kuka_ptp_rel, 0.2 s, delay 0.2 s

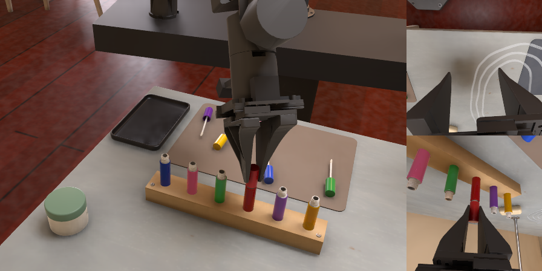R joints 28 48 68 25 94 5, 577 -34 87, 59 23 -78, -36 93 0, 14. L joints 1 27 93 61 92 -1, 397 300 103, 0 4 -100, 3 100 4, 75. Camera 1019 -23 471, -79 -14 -60, -20 98 4

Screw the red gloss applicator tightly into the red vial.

R: PTP_REL {A1 1.56, A2 4.50, A3 -9.07, A4 9.36, A5 8.11, A6 13.04}
R: GRIP(12.1)
